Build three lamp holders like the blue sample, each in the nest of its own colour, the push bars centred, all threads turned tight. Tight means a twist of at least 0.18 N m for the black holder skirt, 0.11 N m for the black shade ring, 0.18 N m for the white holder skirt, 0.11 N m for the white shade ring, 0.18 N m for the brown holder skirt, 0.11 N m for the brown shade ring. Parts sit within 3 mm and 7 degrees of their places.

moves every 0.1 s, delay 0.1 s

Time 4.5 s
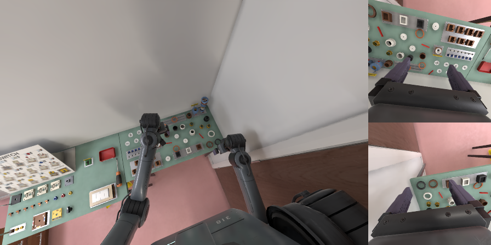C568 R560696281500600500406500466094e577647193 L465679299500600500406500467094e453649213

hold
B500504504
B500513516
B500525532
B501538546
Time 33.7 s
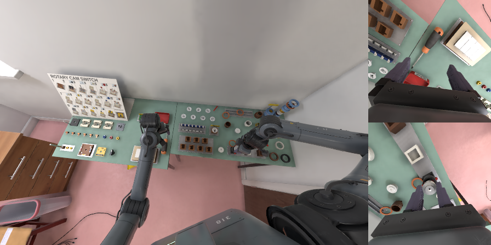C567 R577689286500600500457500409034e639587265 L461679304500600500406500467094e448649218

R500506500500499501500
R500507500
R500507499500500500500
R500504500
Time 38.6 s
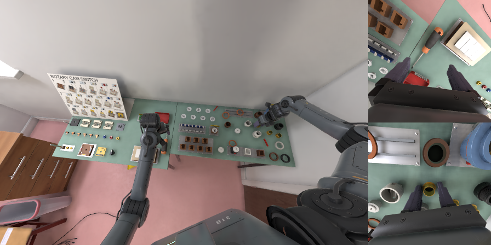C567 R631705331500600500599500513040e636592271 L463677305500600500405500468094e450646219

hold
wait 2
R500499500500500500494
hold
R500500500
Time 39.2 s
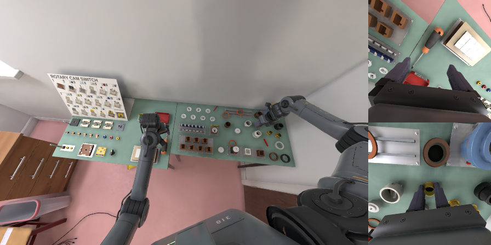C567 R628707331500600500599500513026e634595271 L461680304500600500406500467094e448649218

hold
hold
R500489500
R499478499
R497472497500496500500
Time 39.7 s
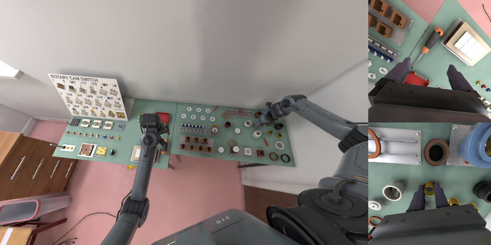C567 R628703331500600501599500513026e635591270 L461680304500600500406500467094e448649218

R492474493500492500500
R483481485500484500500
R475489477499476500500
R468494471499469500500
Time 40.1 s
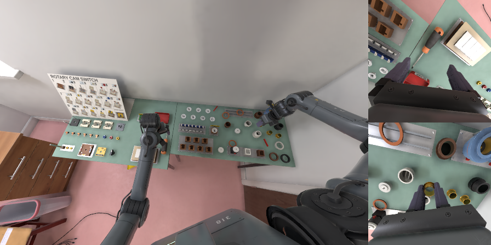C567 R624691325501600500593499536026e642580267 L463677305500600500405500468094e450646219

R463494468500465501500
R461494466500463501500
R461494466499463500500
R461494467500463500500
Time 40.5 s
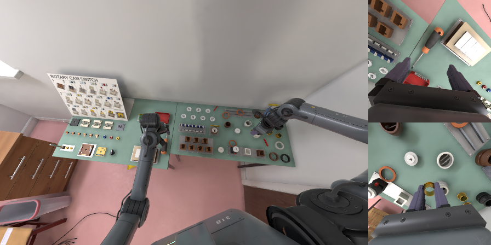C567 R604691310500600500560500580026e641577264 L461680303500600500406500467094e448649218

R461494466500463500500
R462494465499463500500
R462494466499464500500
R464494470500467500500
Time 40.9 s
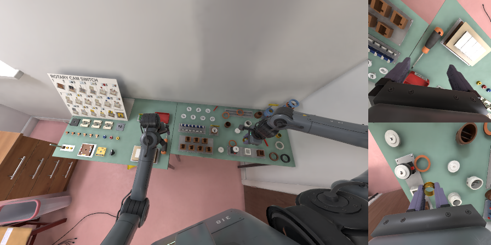C567 R587688295500600500507500600026e641578264 L461680304500600500406500467094e448649218

R469496474500470500500
R479502481500479500500
R488506489500488500500
R494505495499495500500
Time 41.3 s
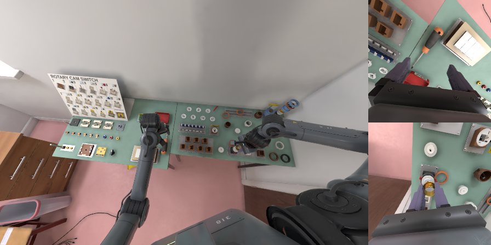C567 R577689286500600501474499597026e639584265 L461680303500600500406500467094e448649218

hold
hold
hold
hold
hold
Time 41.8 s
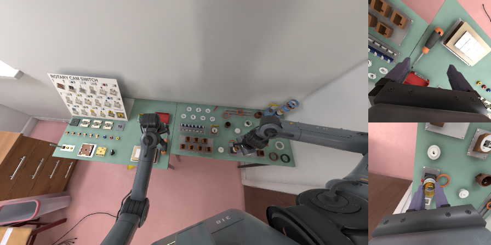C567 R577689286500600500473500596026e639585266 L461680304500600500406500467094e448649218

hold
hold
hold
R501500500
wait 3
R500504500
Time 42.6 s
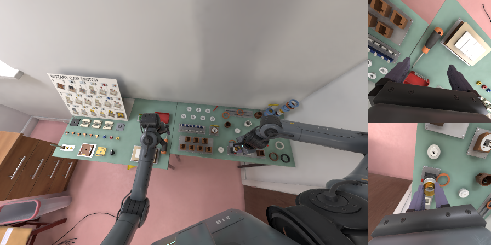C567 R577689286500600500473500596026e639585265 L461680304500600500406500467094e448649218

R500507500
R500508500
R500507500
R500505500
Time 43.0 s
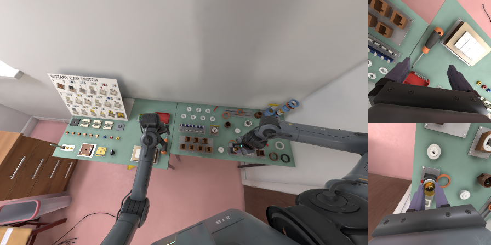C567 R577692286500600500473500596026e639587266 L461680304500600500406500467094e448649218

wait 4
R500500500500500500510
hold
hold
hold
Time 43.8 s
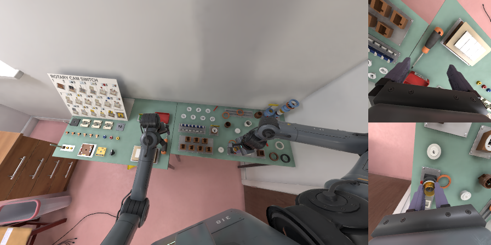C567 R577693286500600500473500596027e639587266 L461680304500600500406500467094e448649218

hold
hold
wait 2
R500489500500500500524
R502479501500502500500
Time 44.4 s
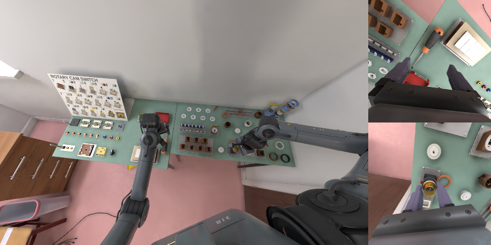C567 R577692286500600500473500596036e639586266 L461680304500600500406500467094e448649218

R509479504500513500500
R516485508500525500500
R524494511500536500500
R530500515500545501500
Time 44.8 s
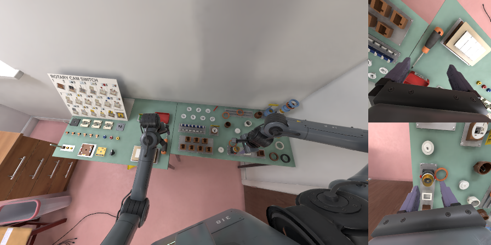C567 R585682289500600500500500600060e644574264 L463677305500600500405500468094e450646219

R533503516500550501500
R534503516500552500500
R533503516500553500500
R534503517500553500500
